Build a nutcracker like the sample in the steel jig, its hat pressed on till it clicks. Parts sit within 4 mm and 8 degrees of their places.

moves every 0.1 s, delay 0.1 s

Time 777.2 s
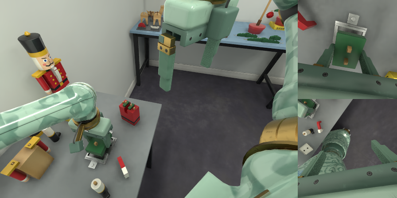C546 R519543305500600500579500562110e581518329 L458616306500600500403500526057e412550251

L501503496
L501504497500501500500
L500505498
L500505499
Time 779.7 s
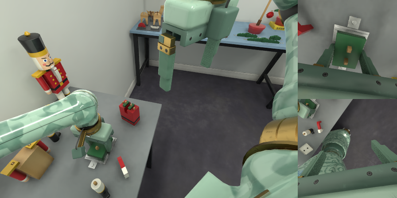C546 R519543305500600500579500562110e581518329 L458621304500600499403500526057e412554250

hold
L500499500
hold
hold
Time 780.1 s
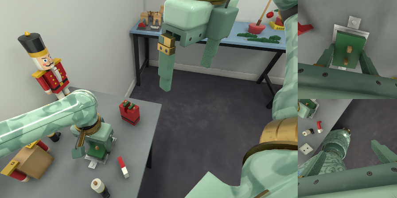C546 R519543305500600500579500562110e581518329 L459621304500600499403500526057e412553250

hold
hold
hold
R490509493500490500460 L500500499500500500523
R479520486500480500460
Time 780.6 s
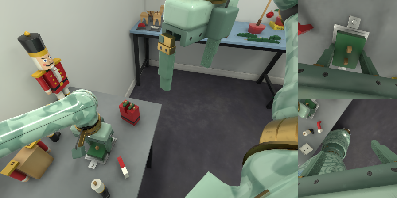C546 R517545304500600500575500566108e579518330 L458621304500600500403500526066e412553250

R471527481500474500460 L500500499
R468530479500471501474 L500498500
R468532478500470501500 L500490500
R467532478499469501500 L498481500501502500500
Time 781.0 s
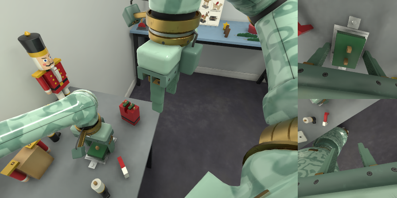C546 R505557296501600500543499590051e562520335 L459620304500600499403500526080e412552250

R466532478499469501500 L489473502500512500500
R466532478499469501500 L477468504500524500500
R466532478500469501500 L468469506500534500500
R466531478500469502500 L463472507499539500471
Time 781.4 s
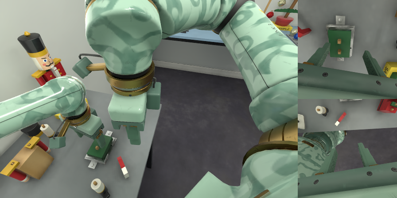C546 R490571287501600500498500600051e541525337 L450608306500600501417500555080e407547248

R467532478499469502500 L460474508499541500500
R467532478499469501500 L460475508499542500500
R466531478500469501500 L460476507500543500500
R467530479500470502500 L460477507500542500500
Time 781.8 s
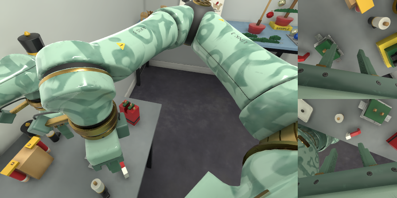C546 R476585278501600500454500589051e522530333 L433597310501600500464500593051e402546244

R472527481499473502500 L461483508500542500500
R477522485499478501500 L463490508499541500500
R486513492500487501500 L467501506500535501500
L473508504500528501500
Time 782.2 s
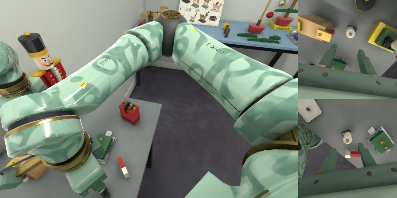C546 R466594272501600500429501570051e511533328 L417593313501600500522500598051e401547243

R500500499 L485507502500517501500
L496503501
hold
hold
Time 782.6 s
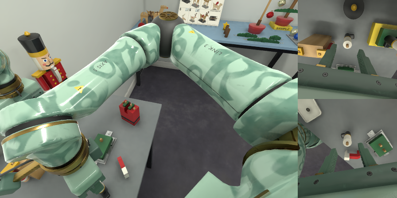C546 R466595272500600500428500570051e511533328 L412595314500600500536500593051e402550243

R500507500500496500500
R500516499500492500500
R500527499500493500500
R500533499
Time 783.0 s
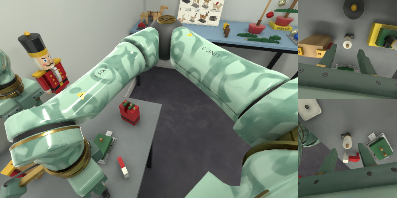C546 R466601272500600500423500564051e510537328 L412595314500600500536500593051e402550243

R500531499
R500523499
R500512500
hold
